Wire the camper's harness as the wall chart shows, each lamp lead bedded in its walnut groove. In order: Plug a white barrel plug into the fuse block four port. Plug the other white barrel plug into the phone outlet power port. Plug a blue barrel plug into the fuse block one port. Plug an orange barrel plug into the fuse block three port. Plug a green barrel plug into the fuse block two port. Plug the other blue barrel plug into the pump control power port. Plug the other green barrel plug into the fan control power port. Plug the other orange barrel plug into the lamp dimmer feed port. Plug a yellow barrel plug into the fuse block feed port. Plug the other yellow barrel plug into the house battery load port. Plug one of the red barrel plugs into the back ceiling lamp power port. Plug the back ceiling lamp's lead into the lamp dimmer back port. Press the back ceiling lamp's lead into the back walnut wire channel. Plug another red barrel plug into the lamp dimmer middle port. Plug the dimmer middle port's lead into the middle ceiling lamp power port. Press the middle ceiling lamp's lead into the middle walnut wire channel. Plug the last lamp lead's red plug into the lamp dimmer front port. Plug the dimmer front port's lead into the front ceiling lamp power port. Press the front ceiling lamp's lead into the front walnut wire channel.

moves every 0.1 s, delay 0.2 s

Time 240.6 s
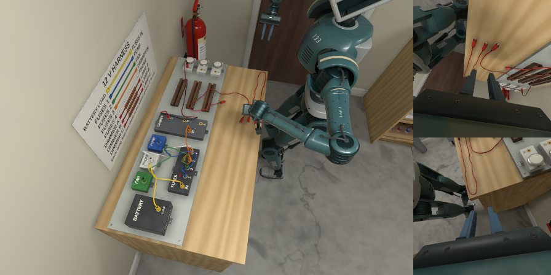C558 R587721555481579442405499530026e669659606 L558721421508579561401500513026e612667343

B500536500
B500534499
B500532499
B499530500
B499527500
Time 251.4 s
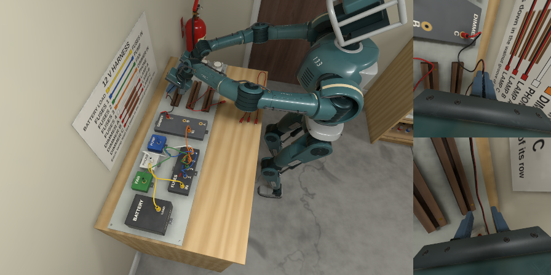C558 R467733501443581512421441517040e570685519 L458715447444582512420442517003e540656387

hold
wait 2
R496504500500500500480
R494508500
R495506500
R498502500500500500475
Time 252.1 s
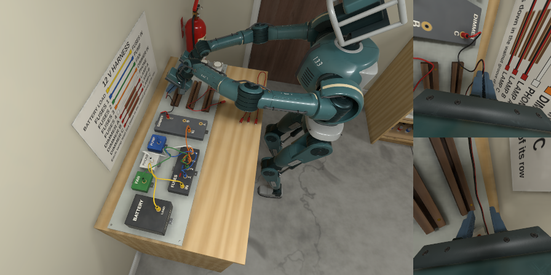C558 R466734501443581512421441517030e570685518 L458715447444582512420442517003e540656387

R500499500
hold
hold
L500501501
R500500501 L502505505
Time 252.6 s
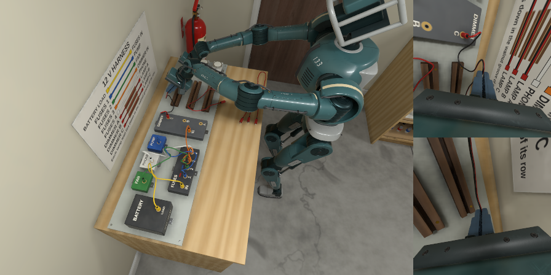C558 R466735501443581512421441517003e569685516 L458715447444582512420442517003e540656387

R501500502 L504511511
R502501503500500499500 L507519518
R503502504 L509524523500500499500
R504503505 L510525524
R504505506 L510525524
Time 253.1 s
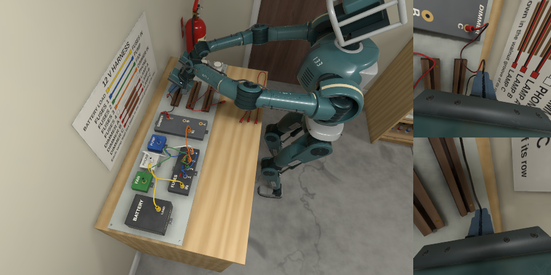C558 R466735502443581512420442517003e569685516 L460722453444582512420443518003e540659391

R504508507500500499500 L509526522
R505510507 L507528520
R504512506 L503530514e505518522
R503510501499500499500 L500533505
R501505498 L496528493
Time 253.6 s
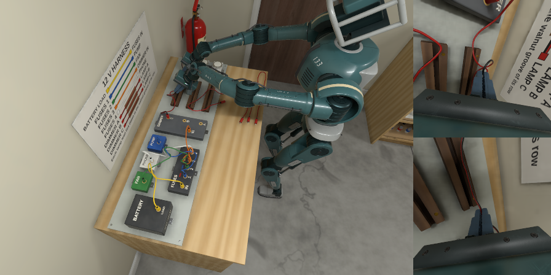C558 R469740507444582513420443517003e571688520 L464735465445582515419443516003e541668401

R500499497 L493522482494498501500
R500495496 L492514476
L492508474
L492502476
L493498477
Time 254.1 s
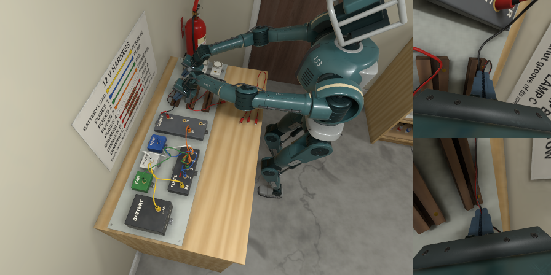C558 R469744508445583513419444517003e572690519 L462744460445582514419443517003e541674401

L494498481
L496499487
L498499494
hold
hold
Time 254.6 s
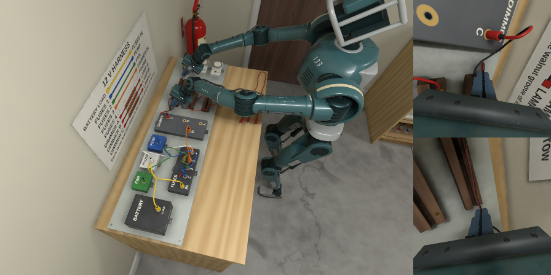C558 R469744508445583512419444517003e572690520 L459744450445582512420443517003e540673395

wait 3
L500500499
L499500498
L499500497
L499501496
L499500496
L499500496
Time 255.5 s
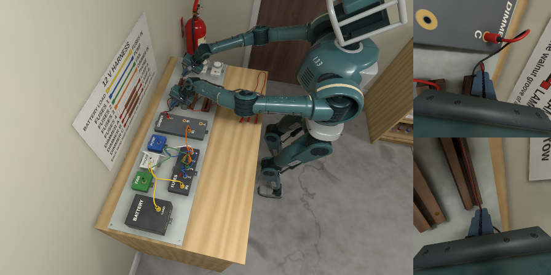C558 R469744508445583512419444517003e572690520 L459744450445582512420443517003e540673394

L499500495
R500500500500500500500 L500500500
hold
hold
hold
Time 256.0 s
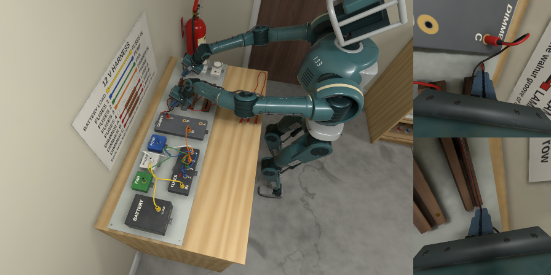C558 R469743507445583511419444517003e572690520 L459744449445582512420443517003e540673393

hold
hold
R501501502 L500502501
R501503504 L501504503
R502506505 L501506504
R502507505500501500500 L501508503
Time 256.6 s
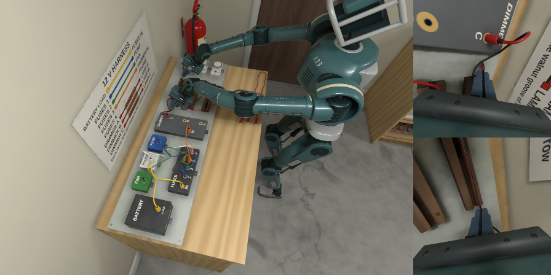C558 R470744507445583512419444517003e572690520 L459745449445582512419443517003e540673393

R501507503 L501508502
R500507502 L500507500
R500507501 L500507499
R501507501 L500508499
R500506501 L500508499
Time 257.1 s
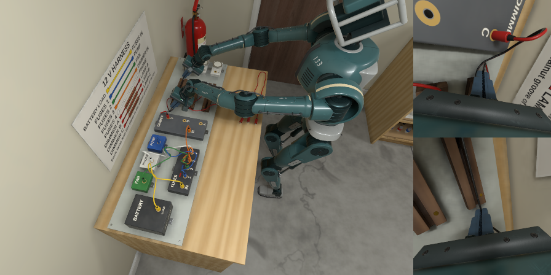C558 R470748509445583512419444518003e573691520 L459748451444582512420443517003e541676395

R500506501 L500509499499499499500
hold
hold
hold
L499501500500500500500
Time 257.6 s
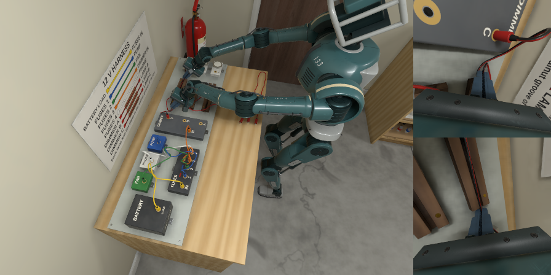C558 R470750508445582511419443518003e573693519 L459749451444582513420442517003e541677396

hold
L500502501
hold
hold
L500500500500500500500
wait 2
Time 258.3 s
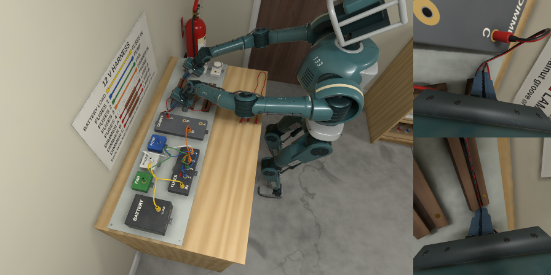C558 R470750508445582511419443518003e573693520 L459749451443581513420442516003e541677396

hold
L500500500
hold
hold
hold
R500501502501500500514 L500501500500500500514
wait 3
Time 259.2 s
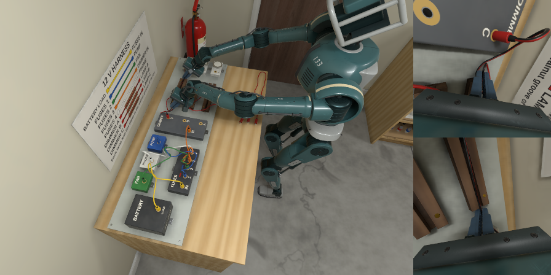C558 R470749509444582512420443517009e573692520 L459748451443581513420442516009e541677395

hold
R506500500 L503498499499500499500
R510493499 L509496498498500498500
R514481497 L514486497
R517469495 L519473496500500500500
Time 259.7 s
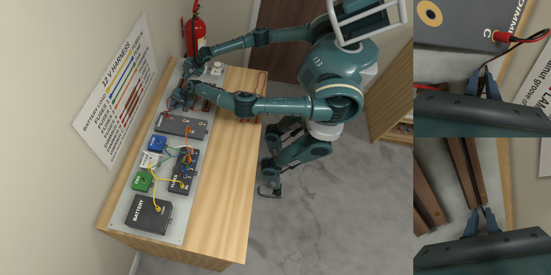C558 R472748509445582512419443517017e574693523 L461748450445582512419443517017e540675394

R518460496 L518460495
R516452496e505483521 L516452496e500465479
R515447497499500499500e503478519 L515447496500500499500e501463480
R517446499498500498500e503478517 L516447494501500498500e504466477
R529456502495499497500e511484524 L525457485504501495500
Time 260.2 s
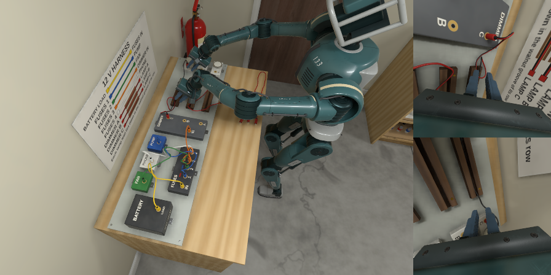C558 R480728507444582512420443517017e577688533 L469729448444582512420443517017e539663383

R544471504491498495500 L537472475506502491500
R554488507488498494500 L545489467508502489500
R558500507487498493500 L547500465509502488500e518500444
R559507508487498492500 L547507464509502487500e522506445
R560508508486498492500 L548508464509502487500e527509445
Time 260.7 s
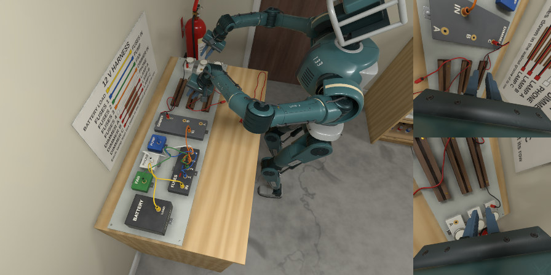C558 R501712509450587499415452523017e587683549 L487713436455587522413452514017e544651362

R560507507486498492500 L548507464510502487500e531511449
R560507507486497492500 L549507464510502487500e536512451
R561507508486497492500 L549507463509503487500
R561506508486498492500 L549507463509503487500
R560506508486498492500 L548506464510502488500
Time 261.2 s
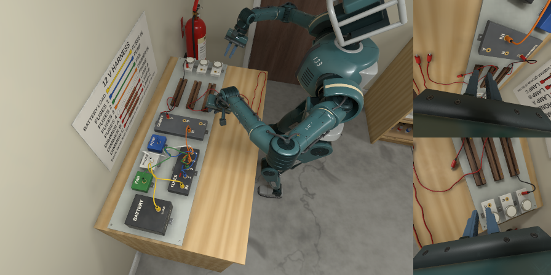C558 R533716514463589475409471529017e612686566 L514717417477589539405471510017e560655333

R560505507485498493500 L548506463510502488500
R561505507485498493500 L548506463509503487500
R560505508486498492500 L549506463509503487500
R550503507488498493500 L542505469508502489500
R538502505490498495500 L531504476506502492500
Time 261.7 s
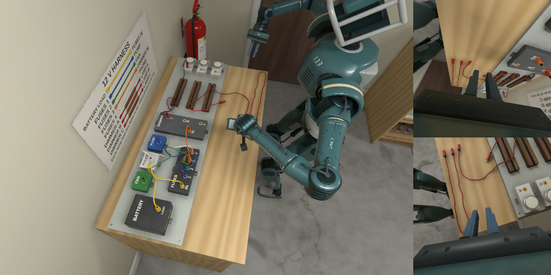C558 R566720519476584451405491531017e646673574 L540720397498584555401491511017e588664313

R522502503494499497500 L518503486504501495500
hold
R501500500499500500500
hold
hold
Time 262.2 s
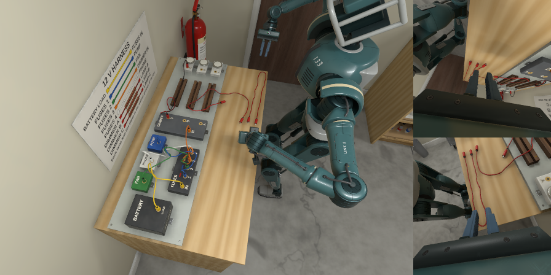C558 R580721521482579441405500530017e660657572 L551721389507579561401499512017e606667308

L494500504497504503505
L487500510494508508500
R499501501 L478500517491512513500
L473500521488515516500
L470500523487517517500e453490518
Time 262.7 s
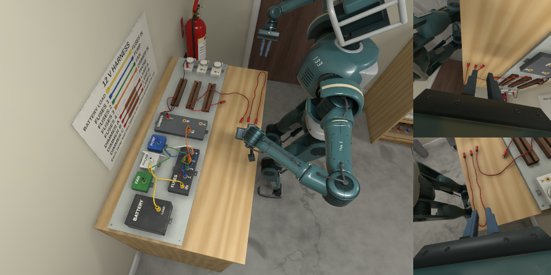C558 R580721521481579441405500530017e660657572 L548721391505583556402493520022e601666309

R500500500e501504500 L470500523488517518500e455486522
Re501504500 L469499523488517518500e458486524
L470498523487516518500
L470499523487516518500
L469499523488517518500
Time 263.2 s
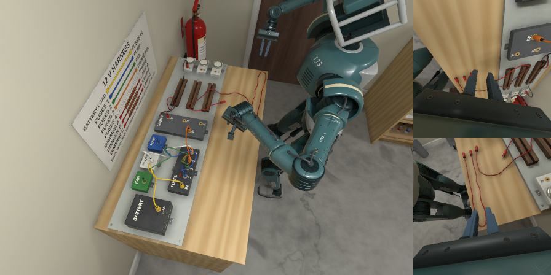C558 R580721521481579441405500530017e660658572 L531721404491593535421472554022e576660319

L469498524488517518500
L469498524488517518500
L469498524488517518500e476490531
L469497524487517518500
L469496524488516519500
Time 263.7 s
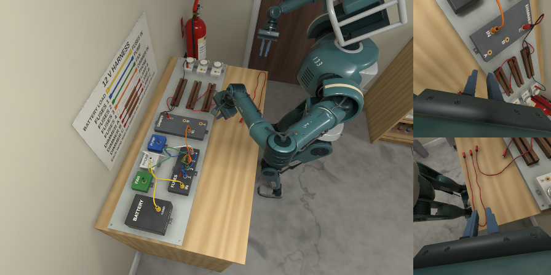C558 R580721521481579441405500530017e660658572 L514720417468593519454467582022e558656335

L468496524488516518500
L468496525487517518500
L469497526487517518500e487495531
L468499527488517518500e488497533
L465501530488517518500e489501532
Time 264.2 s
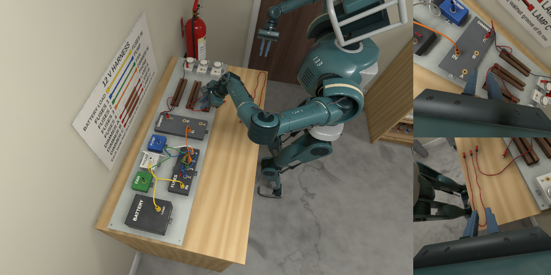C558 R580721521481579441405500530017e660658572 L496718431443581512493480598022e547653352

L463509534490514515500e488510538
L462518537492511512500e489517542
L463526536495507508500e491524545
L466531534498503504500e495528544
Re500499500 L468535534500501501500e499532548
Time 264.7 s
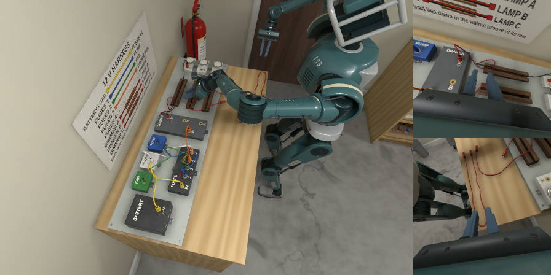C558 R580721521481579441405500530017e660658572 L476723449426565515521502598022e541655373

L471534531e503534548
L476529525e507531541
L483521518e508524533
L491511509
hold
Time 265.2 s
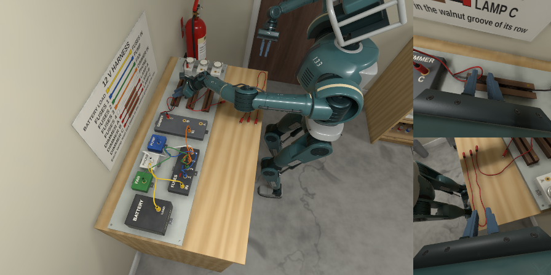C558 R580721521481579441405500530017e660658572 L461740465425564516523504597022e541672398

hold
hold
hold
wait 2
L495507500
L490513500
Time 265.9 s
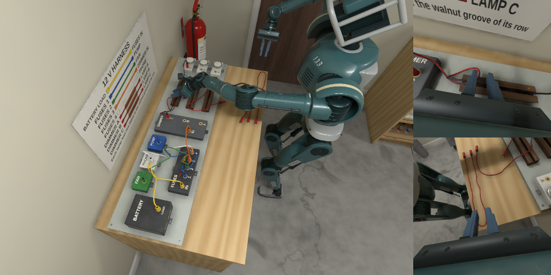C558 R580721521481579441405500530017e660658572 L459741467425564516523503597022e542675403

L489517501
L489514501
L494509500
hold
hold
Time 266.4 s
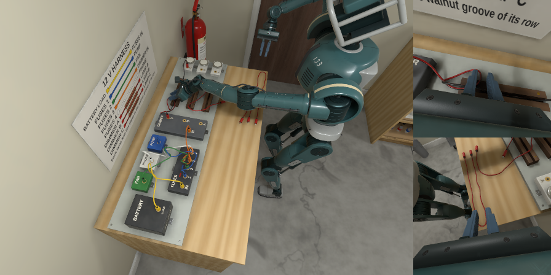C558 R580721521481579441405500530017e660658572 L455748467425564516523503597022e545683409

hold
hold
L500500500500500500478
hold
hold
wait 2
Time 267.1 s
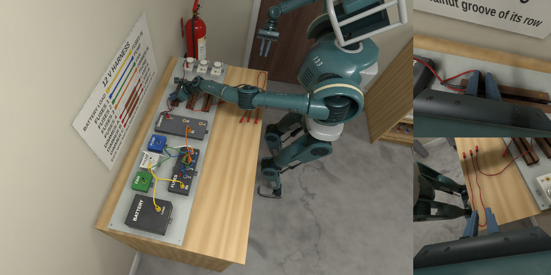C558 R580721521481579441405500530017e660658572 L454748467425564516523503597012e546683410

hold
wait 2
L497499497502499500500
L494499493503497499500
L491499487505496499500
L489499484507495499500
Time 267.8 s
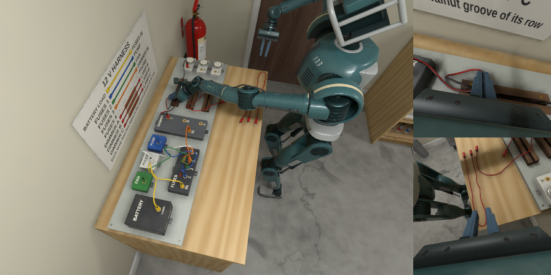C558 R580721521481579441405500530017e660658572 L454748466425564516522501598003e546683410

L488498482508493498500
L490499482508493498500
L492500481508492497500
L494501482509492497500
L495501482509492497500
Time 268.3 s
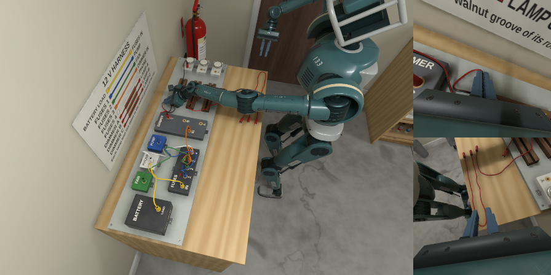C558 R580721521481579441405500530017e660658572 L448747457425565516510488599003e544684405

L496501482509492496500
L498503487506494497500
L500505493
L501505499
L501504501498502500500
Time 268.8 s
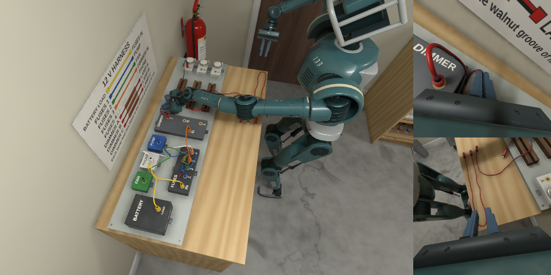C558 R580721521481579441405500530017e660658572 L446749448427567515496473596003e543684398

L501503502
hold
hold
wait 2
L500500500500500500514
hold
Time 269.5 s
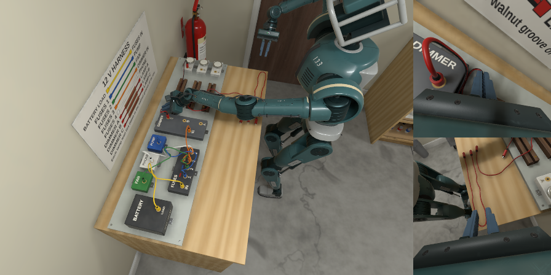C558 R580721521481579441405500530017e660658572 L447750449427567515497475597003e543685399

hold
hold
L503497499e497492494
L508493498
L514486497
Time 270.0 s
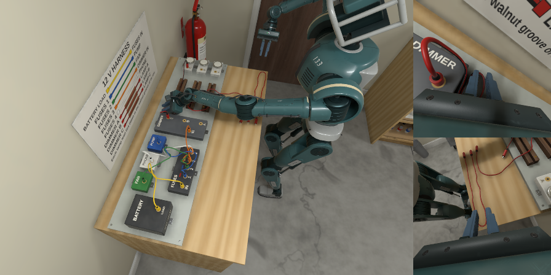C558 R580721521481579441405500530017e660658572 L447750449427567515498475597017e543685399

L521479495
L522469495
L518459496e496468473
L513451498e498466479
L509447500e500467485
